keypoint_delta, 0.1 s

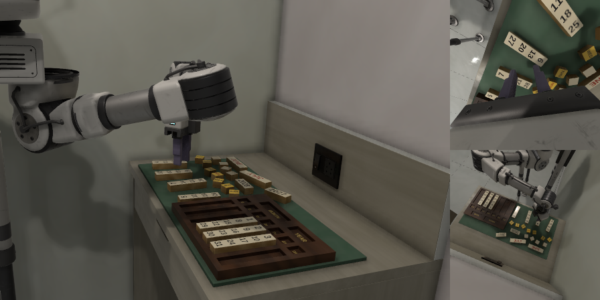R -97 363 1149, 0 100 0, 39 1 92, 34. Camera 437, 1 28 96, 100 -5 0

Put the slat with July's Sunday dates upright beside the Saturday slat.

R477503557518501497480500506
